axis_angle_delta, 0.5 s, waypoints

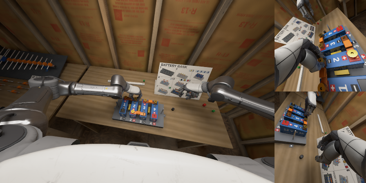R 505 -300 193, 1 0 -100, 55 83 1, 29, tips 15 28 134, 26 73 135, 7 73 135, -11 44 71. L 494 55 127, 1 1 -100, -25 97 0, 15, tips 16 -34 133, 25 -64 134, 9 -67 135, -11 -45 62. Base. Head 5 55. Camera 126 7 760, 57 5 -82, 9 -100 0

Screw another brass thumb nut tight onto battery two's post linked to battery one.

right position: 0.0 -0.2 0.0; gripper: 2.8; thumb: 0.0 0.0 0.0; index: 0.0 0.0 0.1; middle: 0.0 0.1 0.0; ring: 0.0 0.0 -0.1
left position: 0.2 0.0 0.0; rotation: 0.00 0.01 -1.00 55.1; gripper: 0.0; thumb: 0.3 -3.3 -1.4; index: -0.2 1.4 -0.5; middle: -0.3 2.0 -0.9; ring: 0.0 -0.2 -0.1
base: 0.0 0.0 0.0
head: 0.1 0.0
